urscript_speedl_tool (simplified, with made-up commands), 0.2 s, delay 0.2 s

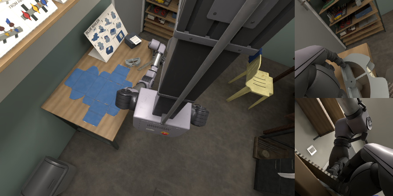R 215 1102 925, -65 7 76, -9 -100 1, 0, tips 15 39 123, 21 53 125, 5 54 125, -11 54 121, -29 50 109. L 165 1085 999, 1 100 2, -2 2 -100, 55, tips 20 0 125, 25 -98 125, 5 -43 74, -11 -40 66, -27 -37 60. Base. Camera 1940, 9 90 42, 99 -10 0

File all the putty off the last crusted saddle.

right: speedl(in_tool([0.000, 0.000, 0.000, 0.00, 0.00, 0.00]), a=5)
right: rq_move(255)
right: set_thumb([0.000, 0.000, 0.000])
right: set_index([0.000, 0.000, 0.000])
right: set_middle([0.000, 0.000, 0.000])
right: set_ring([0.000, 0.000, 0.000])
right: set_little([0.000, 0.000, 0.000])
left: speedl(in_tool([0.001, 0.002, 0.000, 0.00, 0.00, 0.00]), a=5)
left: rq_move(44)
left: set_thumb([-0.006, -0.004, 0.005])
left: set_index([0.000, 0.000, 0.000])
left: set_middle([0.000, 0.000, 0.000])
left: set_ring([0.000, 0.000, 0.000])
left: set_little([0.000, 0.000, 0.000])
set_base([0.000, 0.000, 0.00])
